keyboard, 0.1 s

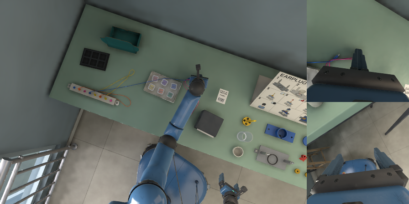R 434 1479 -308, 22 87 44, 80 10 -59, 94. L 268 1418 286, 24 87 43, 96 -16 -22, 0. Base. Camera 2245, 0 99 10, 100 0 0

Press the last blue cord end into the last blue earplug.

L> d10 r1 w2 k1 l1
